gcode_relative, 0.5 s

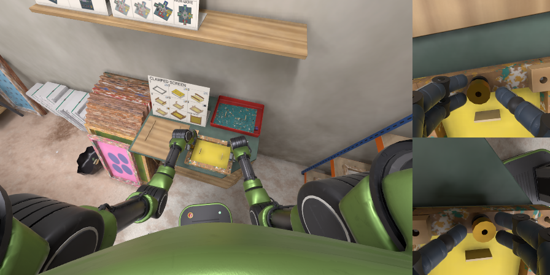R 447 -198 54, -18 5 -98, -96 22 19, 31, tips 0 -25 145, 12 23 147, -12 23 146. L 539 55 55, -4 3 -100, 81 -59 -5, 31, tips 0 25 146, 12 -24 147, -12 -23 147. Base. Head -5 62. Camera 97 -6 986, 47 -4 -88, -8 -100 0

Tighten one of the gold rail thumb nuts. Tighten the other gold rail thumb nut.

T1 G91 G1 X0.5 Y-0.5 Z-0.4 A0.0 B0.3 C0.3 S30.7
T2 G91 G1 X-0.6 Y0.8 Z-0.8 A0.0 B0.2 C0.3 S31.3
